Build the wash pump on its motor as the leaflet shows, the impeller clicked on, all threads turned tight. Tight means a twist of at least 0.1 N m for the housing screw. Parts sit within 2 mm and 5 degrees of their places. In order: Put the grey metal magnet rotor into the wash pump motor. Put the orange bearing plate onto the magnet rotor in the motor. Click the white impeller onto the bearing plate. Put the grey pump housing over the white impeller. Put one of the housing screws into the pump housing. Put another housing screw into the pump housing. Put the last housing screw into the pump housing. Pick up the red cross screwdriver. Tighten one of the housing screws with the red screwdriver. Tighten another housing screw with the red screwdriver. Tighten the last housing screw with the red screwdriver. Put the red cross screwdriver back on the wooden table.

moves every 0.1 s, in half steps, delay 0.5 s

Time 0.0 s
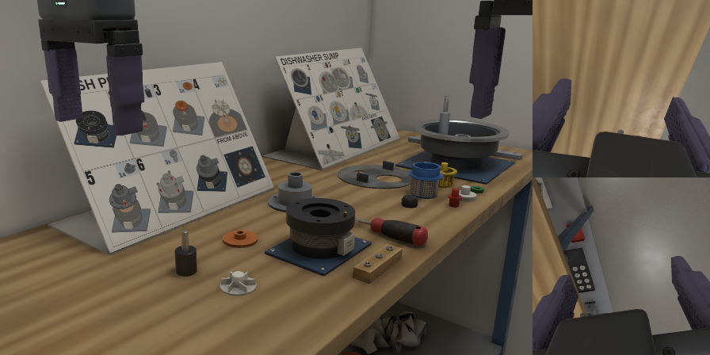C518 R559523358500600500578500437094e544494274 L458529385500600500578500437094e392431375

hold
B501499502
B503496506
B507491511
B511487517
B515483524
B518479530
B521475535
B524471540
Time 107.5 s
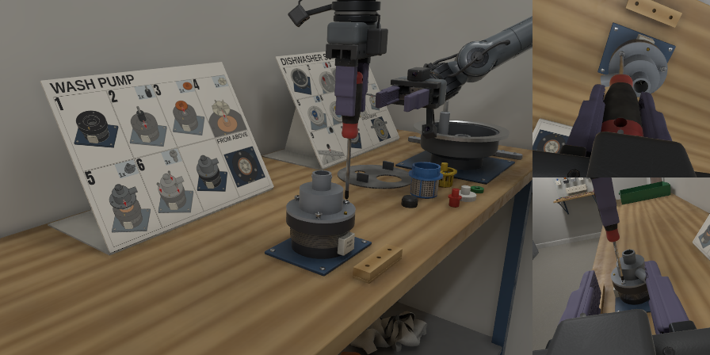C518 R558540487436506423423500564046e670490519 L534538451500600500468500405033e499439393

L502508499500434500500
L502514499500484500500
L500510500500544500500e505490503
L500506500500592500500e511476503
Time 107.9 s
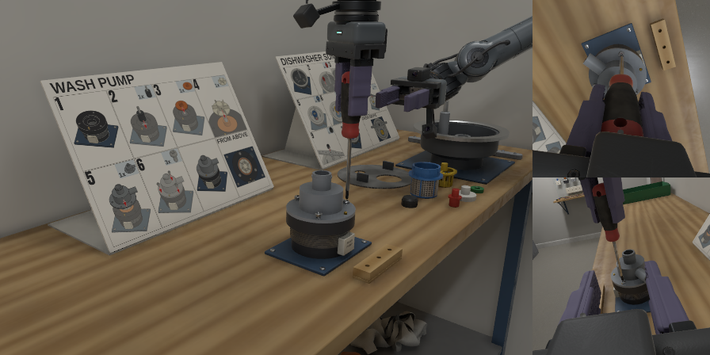C518 R558540487436506423423500564046e670490519 L534538451500600499551499414033e498442393

L500506500500612500500
L500506500500614500500
L500506500500614500500
L500506500502614499500
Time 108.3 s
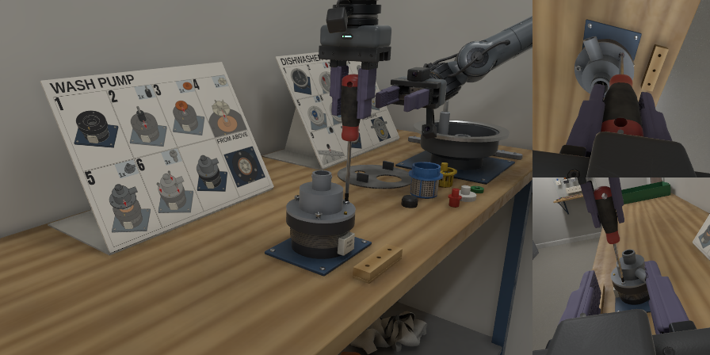C518 R558540487436506423423500564046e670490519 L534540451500600500577500436033e498443393

L500506500502616499500
L500506500500616500500
L500506500500614500500
L500506500502614499500e520474505
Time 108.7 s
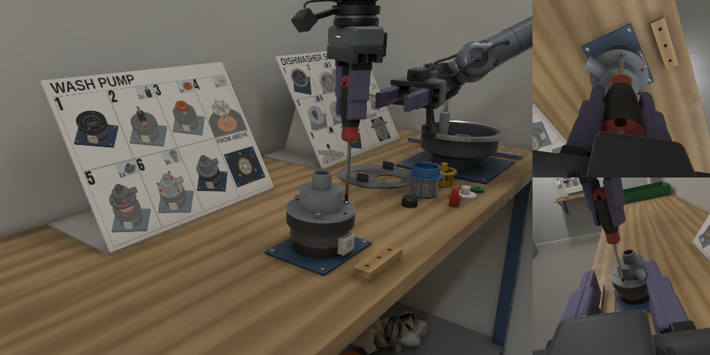C518 R558540487436506423423500564046e670490519 L534540451500600499516499401033e500440394

L502506499502616499500
L502506499502616501500
L502506499502616499500e525474507
L502506501502616499500
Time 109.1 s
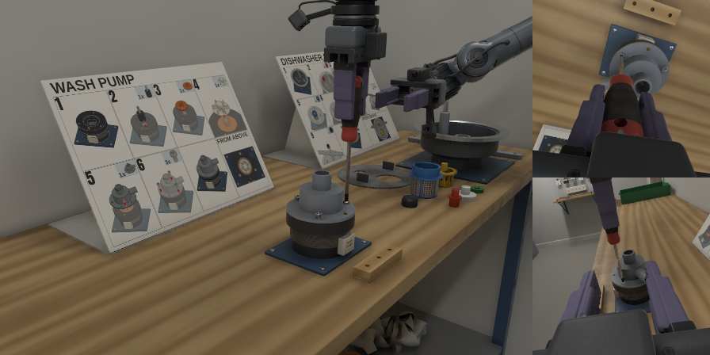C518 R558540487436506423423500564046e670490519 L534540452500600499436500423033e503435394

L502506501502616499500
L502506499502614499500
L502506499502614499500e531474506
L502506499502616499500
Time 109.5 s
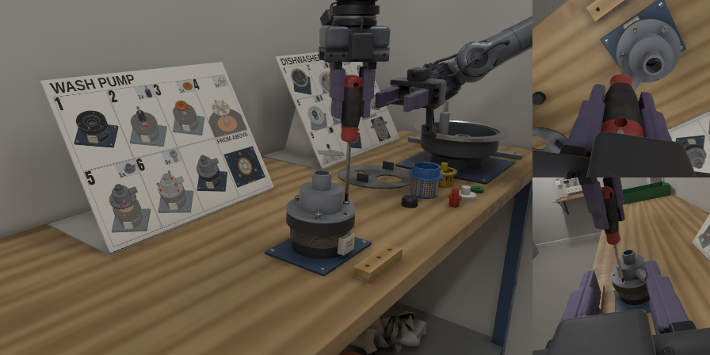C518 R558540487436506423423500564046e670490519 L534540452500600499400500499033e507429395

L502506499502616499500
L502506499502616499500e521486507
L502506499502616499500
L502504499502608499500
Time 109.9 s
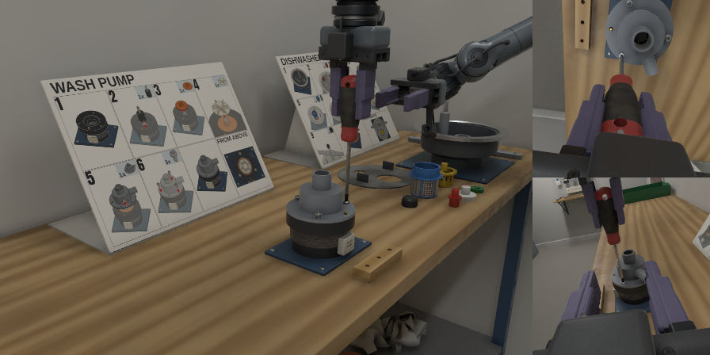C518 R558540487436506423423500564046e670490519 L534540452500600499442501581033e514422396

L502498499502568499500
L502490499502518499500
L502490501500462500500
L500496500500418500500
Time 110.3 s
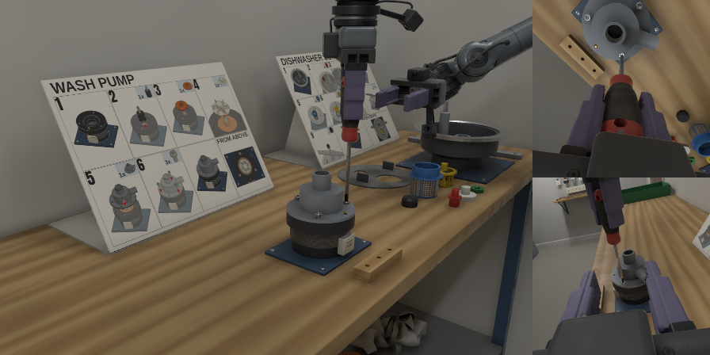C518 R558540487436506423423500564046e670490519 L535540452500600499524501597033e520418397

L500500500500400500500
L498498501500396500500e476518494
L499498502500396500500
L499500502500398500500
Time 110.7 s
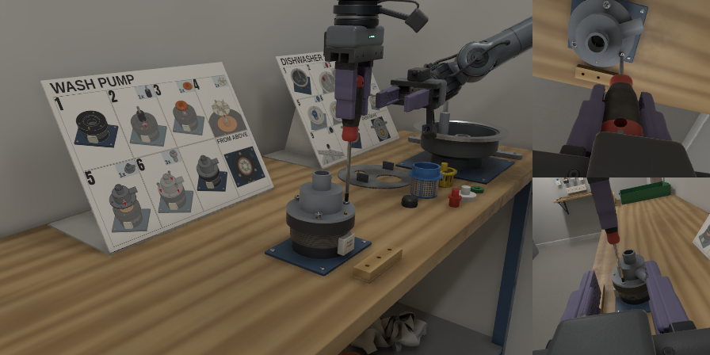C518 R559540487436506423423500564046e670490519 L535539451500600500559500581033e522416397

L498500501501398502500
L500500500499396502500
L500500500500396500500
L498500501500396500500e478522496
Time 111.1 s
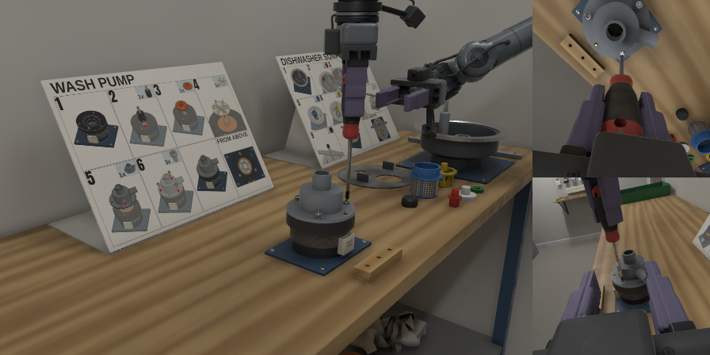C518 R558540487436506423423500564046e670490519 L535538452500600500493500600033e516419396

L498500499500398500500
L500502500500398500500
L500500500500396500500e483524499
L498500499498396501500
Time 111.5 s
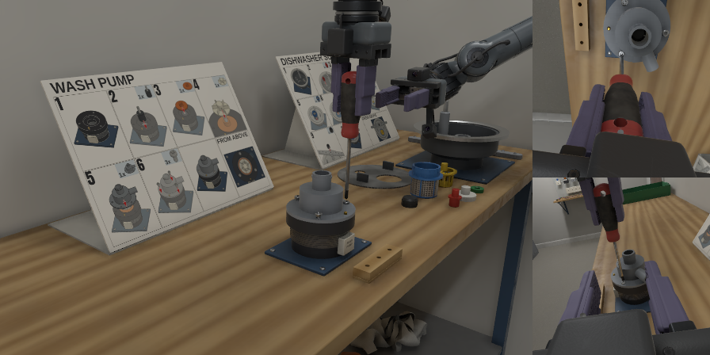C518 R558540487436506423423500564046e670490519 L535538452500600500424500565033e511425395

L499500498498396501500
L500500500501404502500
L500500500501440502500
Le500500500
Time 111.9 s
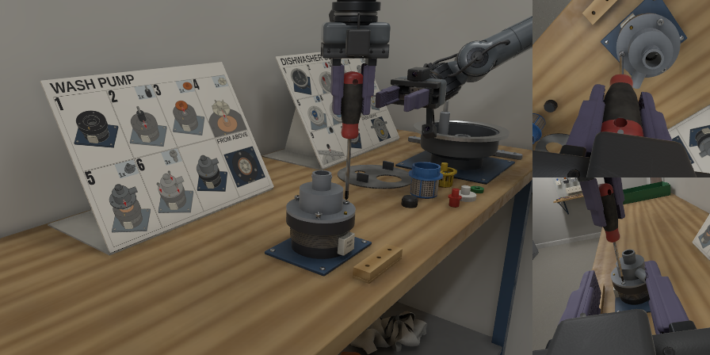C518 R558540487436506423423500564046e670490519 L534539452500600500400500493033e505430394

hold
L500500500500500500500
hold
hold
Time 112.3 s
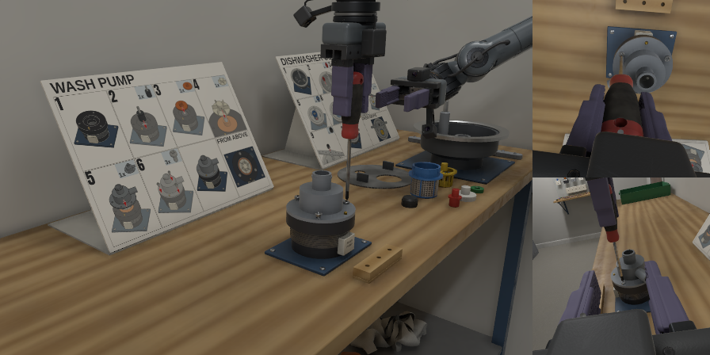C518 R558540487436506423423500564046e670490519 L534538452500600500438500422033e501436393

L502508499
L502514499500508500500
L500510500500544500500
L500506500499582498500e511482501
L500506500500600500500
